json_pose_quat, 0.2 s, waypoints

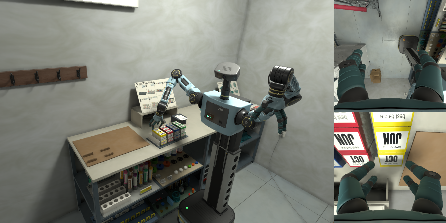R 284 -469 136, 2 -32 -95, 100 4 1, 63, tips 19 -40 131, 19 39 131, -19 39 131, -19 -39 131. L 343 438 580, 0 0 -100, 0 -100 0, 112, tips 19 66 131, 19 -66 131, -19 -66 131, -19 66 131. Base. Camera 1213 779 969, -59 -70 -40, -78 62 6
{"right": {"position": [0.284, -0.469, 0.136], "rotation": [0.119, 0.684, 0.712, -0.109], "gripper": 0.063, "thumb": [0.019, -0.040, 0.131], "index": [0.019, 0.039, 0.131], "middle": [-0.019, 0.039, 0.131], "ring": [-0.019, -0.039, 0.131]}, "left": {"position": [0.343, 0.438, 0.580], "rotation": [0.000, 1.000, 0.000, -0.001], "gripper": 0.112, "thumb": [0.019, 0.066, 0.131], "index": [0.019, -0.066, 0.131], "middle": [-0.019, -0.066, 0.131], "ring": [-0.019, 0.066, 0.131]}, "base": [0.000, 0.000, 0.000]}

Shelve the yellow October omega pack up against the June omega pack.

{"right": {"position": [0.283, -0.470, 0.142], "gripper": 0.066, "thumb": [0.019, -0.046, 0.131], "index": [0.019, 0.045, 0.131], "middle": [-0.019, 0.045, 0.131], "ring": [-0.019, -0.045, 0.131]}, "left": {"position": [0.343, 0.439, 0.580], "rotation": [0.000, 1.000, 0.000, 0.000]}}
